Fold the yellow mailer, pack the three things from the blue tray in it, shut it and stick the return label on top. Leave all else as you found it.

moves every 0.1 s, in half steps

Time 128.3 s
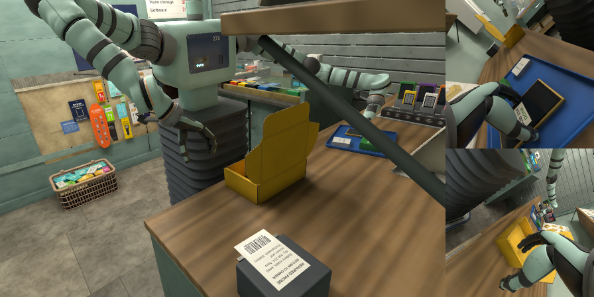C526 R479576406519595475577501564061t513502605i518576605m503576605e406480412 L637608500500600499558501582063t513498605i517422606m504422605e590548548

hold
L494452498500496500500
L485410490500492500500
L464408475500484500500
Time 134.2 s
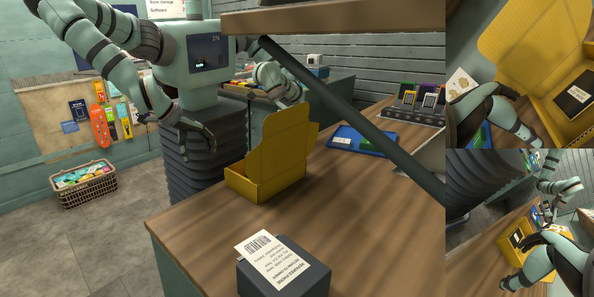C526 R479576406519595475577501564061t513502605i518576605m503576605e406480412 L546581445500600499432501573081t513508604i517413605m503413606e566566522

L587494546503492500500
L593496536501494498500
L596496528500494500500e553472552
L597496524500492500500
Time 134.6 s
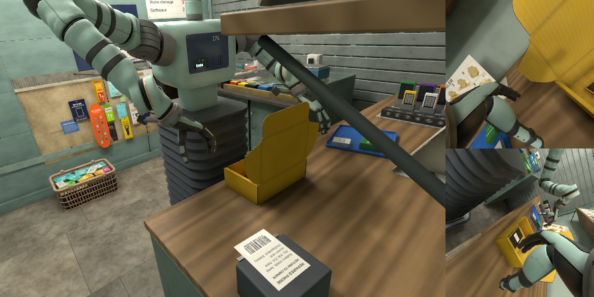C526 R479576406519595475577501564061t513502605i518576605m503576605e406480412 L569581454500600500428500569081t513507604i517415605m503413606e576563535

L597496524500492500500t501501500
L596496525500494500500t500501500
L596496525498494499500
L595496524498494499500
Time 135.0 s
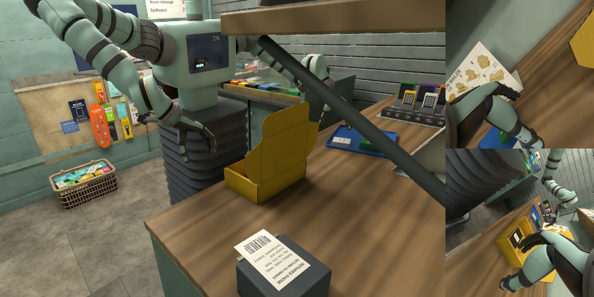C526 R479576406519595475577501564061t513502605i518576605m503576605e406480412 L588581458500600500425500566081t513509604i517415605m503413606e584557545

L595496524500494500500
L595496524501492498500
L595498524500492497500
L593502526498494499500
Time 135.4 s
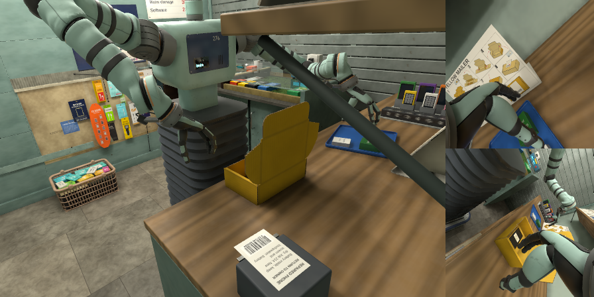C526 R479576406519595475577501564061t513502605i518576605m503576605e406480412 L613581463500600500421500561081t513508604i517415605m503413606e588552550

L591510529498494499500
L581526537498492499500
L567540538500492500500
L538526524
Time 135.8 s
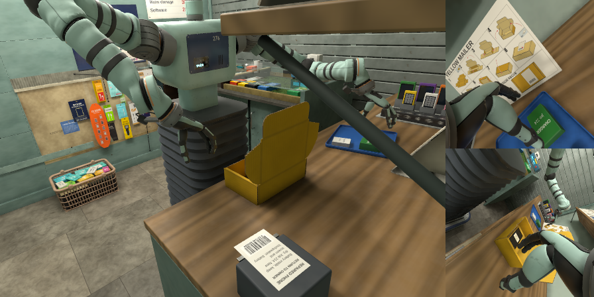C526 R479576406519595475577501564061t513502605i518576605m503576605e406480412 L629587470499600500418499557081t513508604i517415605m503413606e589550555

L509508510
hold
hold
hold
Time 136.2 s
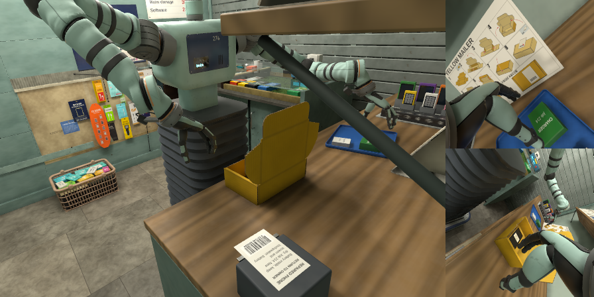C526 R479576406519595475577501564061t513502605i518576605m503576605e406480412 L630588471500600500418500557081t513508604i517415605m503413606e589550556

hold
hold
L497496500
hold
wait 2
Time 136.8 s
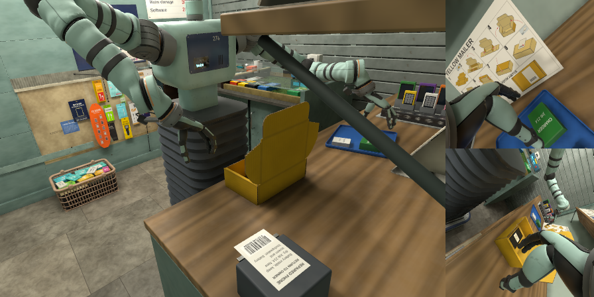C526 R479576406519595475577501564061t513502605i518576605m503576605e406480412 L630588471500600500418500557081t513508604i517415605m503413606e589551555

L496526502
L494556501
L496562502
L497560503
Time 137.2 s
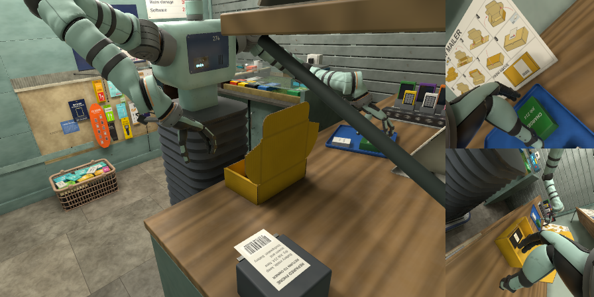C526 R479576406519595475577501564061t513502605i518576605m503576605e406480412 L629598471500600500418500557081t513508604i517415605m503413606e587554555

L497550500
L497534500
L497518503
hold
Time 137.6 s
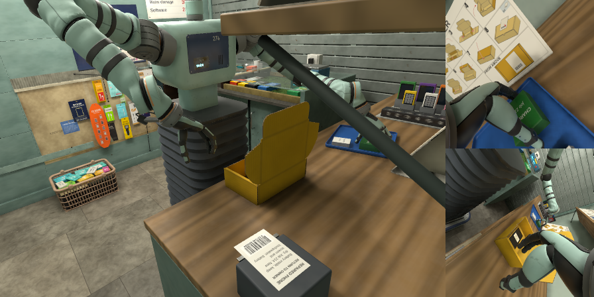C526 R479576406519595475577501564061t513502605i518576605m503576605e406480412 L629607470500600500418500557081t513508604i517414605m503413606e584557554

hold
Lt500497501i500501500m500502500
Lt500492501i500506500m500507500
Lt500488501i500510500m500511500
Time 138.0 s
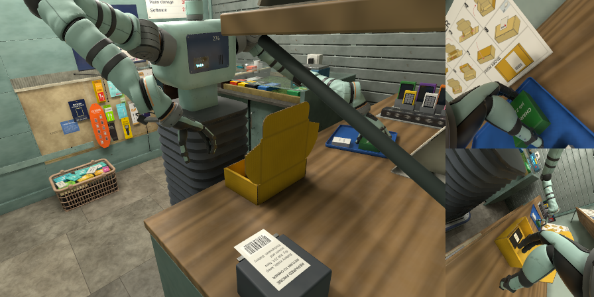C526 R479576406519595475577501564061t513502605i518576605m503576605e406480412 L629607471500600500418500557074t513504605i517419606m503417606e584557554

Lt500494500m500511499
Lt500499500i500497500m500498500
Lt500491502i500501502m500498500
Lt500482502i500507502m500500501
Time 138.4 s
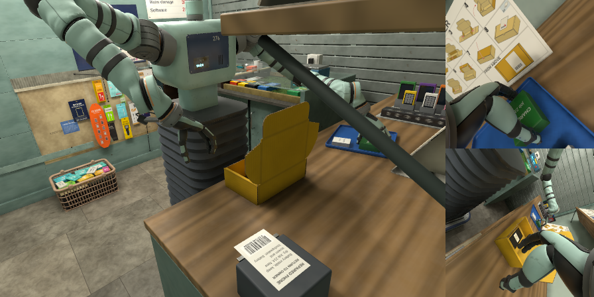C526 R479576406519595475577501564061t513502605i518576605m503576605e406480412 L629607471500600500418500557070t513501605i517418606m503419606e584557554

Lt500481502i500512502m500505500
Lt501482500i500514501m500506500
hold
hold
hold
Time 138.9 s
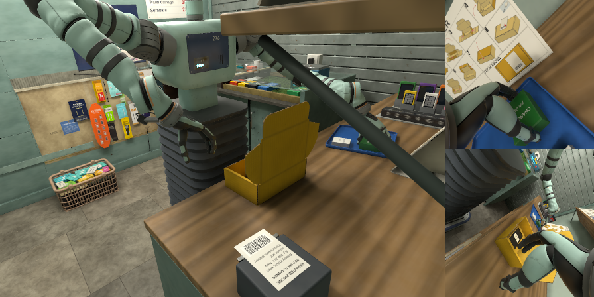C526 R479576406519595475577501564061t513502605i518576605m503576605e406480412 L629607471500600500418500557066t513499605i518421606m503421606e584557554

hold
L493452496e513482500
L485410490
L466408475500504500500
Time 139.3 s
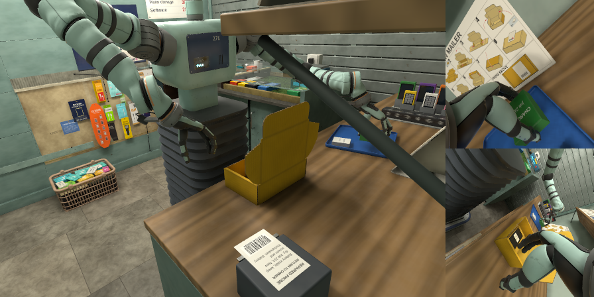C526 R479576406519595475577501564061t513502605i518576605m503576605e406480412 L627597469500600500418500557066t513499605i518421606m503421606e587554555

L447422461500508500500
L428440458500508500500
L411458463500510500500
L402474471500510500500
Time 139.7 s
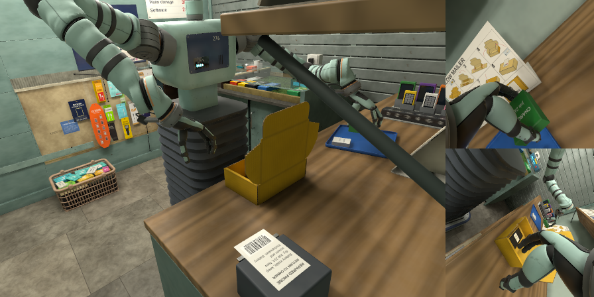C526 R479576406519595475577501564061t513502605i518576605m503576605e406480412 L609584460501600500423501563066t513499605i518421606m503421606e587554549

L397488480500510500500
L396492484500510500500
L396492484502510501500
L395492483502508501500
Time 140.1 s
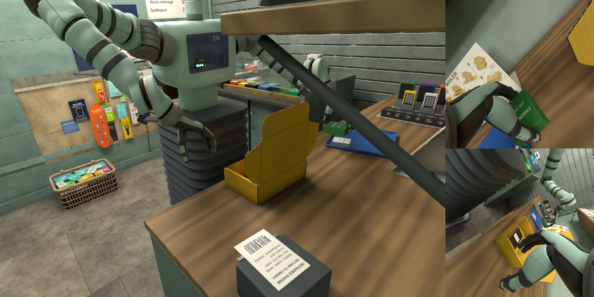C526 R479576406519595475577501564061t513502605i518576605m503576605e406480412 L586583456501600500427501569066t513499605i518421606m503421606e582559544

L396492481500508500500e475520461
L398492482499510502500
L396492484500510503500
L398494482502510501500
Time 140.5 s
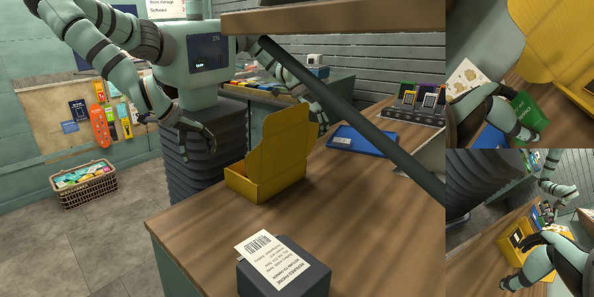C526 R479576406519595475577501564061t513502605i518576605m503576605e406480412 L563582451500600500432500574066t513499605i518421606m503421606e575564535

L400494479500508500500
L405494468500506500500
L409496453500506500500e451502431
L416498441e458488426
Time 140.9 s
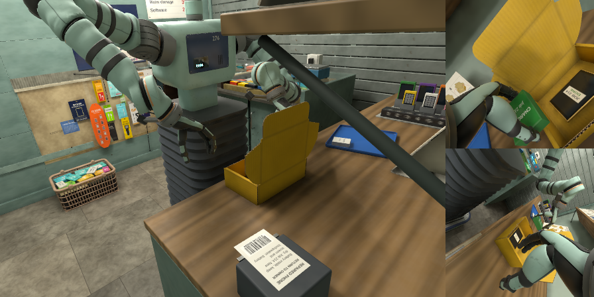C526 R479576406519595475577501564061t513502605i518576605m503576605e406480412 L542582442501600500436501577066t513499605i518421606m503421606e564567521

L424500432499502502500e469468422
L428500430e469460422
L430502431499502502500e458464429
L433516434e452470439
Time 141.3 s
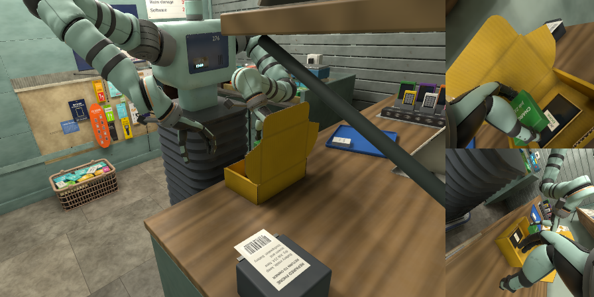C526 R479576406519595475577501564061t513502605i518576605m503576605e406480412 L528583428501600501437500577066t513499605i518421606m503421606e555560504

L442536444e456476453
L466564466e473492480
L489584488e489506501
L500576500e496508507
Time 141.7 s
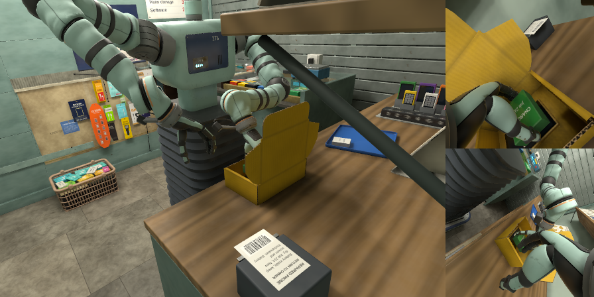C526 R478576406519595475577501564061t513502605i518576605m503576605e406480412 L518596419501600501437500577066t513499605i518421606m503421606e547558498

L505554504t501487501i499508501m500504500
L505528504t500496500i500503500m500501500
Lt500501500i500499500m500499500
Lt500501500i500499500m500498500
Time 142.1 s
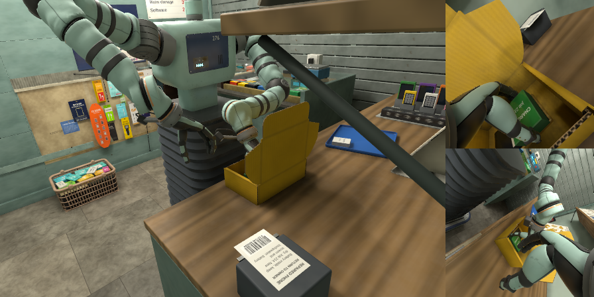C526 R479576406519595475577501564061t513502605i518576605m503576605e406480412 L519604419501600500437500578068t513500605i518420606m503420606e547559499

Lt500501500i500498500m500498500
Lt500502500i500498500m500497500
Lt500503500i500497500m500496500
Lt500503500
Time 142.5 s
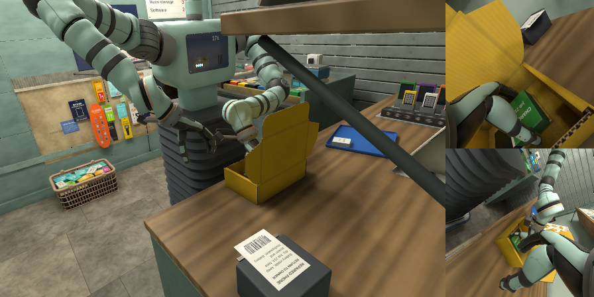C526 R479576406519595475577501564061t513502605i518576605m503576605e406480412 L519604419500600500437500578074t513503605i518417606m503417606e547559499

hold
hold
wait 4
L502498504
hold
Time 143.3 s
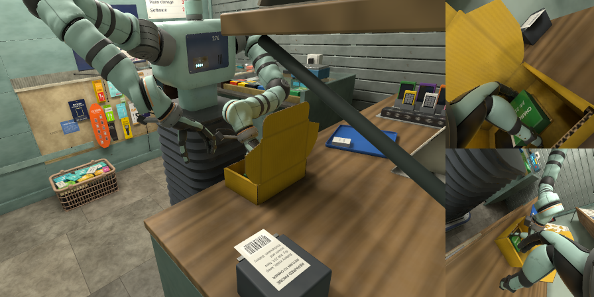C526 R479576406519595475577501564061t513502605i518576605m503576605e406480412 L519604419500600500437500577077t513505605i518415606m503415606e547559500

hold
hold
L499472504
L499444504
L502422504t500501500i500499500m500498500
